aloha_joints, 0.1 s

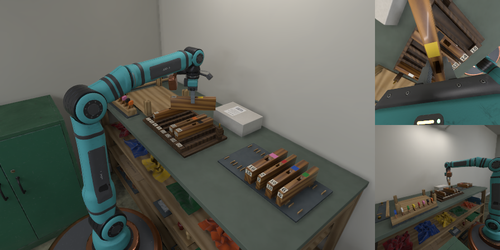R joints -13 -2 90 0 91 -132, 621 131 1069, 0 0 -100, -58 -82 0, 26. Base. Camera -12 -847 1610, 45 73 -51, 85 -53 -1
[-0.232, -0.033, 1.579, -0.003, 1.593, -2.297, 0.24, 0.000, 0.000, 0.000]

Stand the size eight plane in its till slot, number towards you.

[-0.339, -0.029, 1.595, -0.003, 1.573, -2.555, 0.00, 0.000, 0.000, 0.000]
